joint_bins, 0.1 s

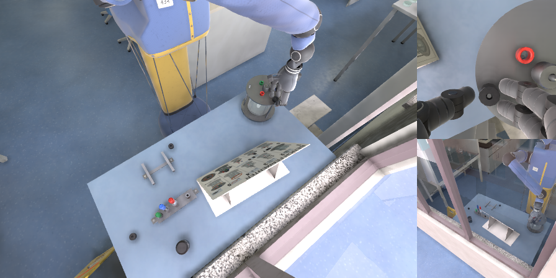R joints 116 -3 -120 97 -55 22 41, 679 203 194, 0 0 -100, -86 51 0, 30, tips 0 -27 176, 15 25 178, -15 25 178. Torso joints 789. Base. Camera 962 -373 922, -35 24 -90, 55 83 0

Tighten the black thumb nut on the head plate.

133 124 121 129 137 131 92 50 128 128 128 128 128 128 128 128 128 128 128 128 128
